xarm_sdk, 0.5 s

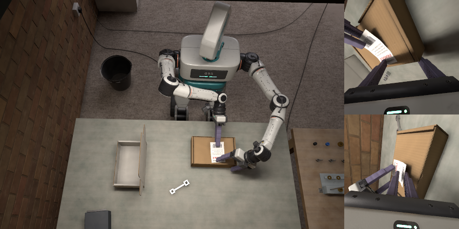R 510 64 107, 81 3 -59, -58 -6 -81, 16. L 619 113 69, 4 -52 -85, 34 81 -48, 101. Base. Camera 941 -176 1518, -39 -1 -92, -5 100 1
right.set_servo_cartesian([510.3, 63.5, 107.2, -125.9, -1.6, -86.8])
right.set_gripper_position(107)
left.set_servo_cartesian([619.4, 113.1, 68.9, -150.8, 12.3, 164.1])
left.set_gripper_position(669)
base.move(0.0, 0.0, 0.0)

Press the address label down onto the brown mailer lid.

right.set_servo_cartesian([474.2, 59.3, 116.9, -126.0, -1.6, -86.9])
left.set_servo_cartesian([619.5, 113.3, 60.5, -152.4, 12.0, 163.7])
left.set_gripper_position(666)
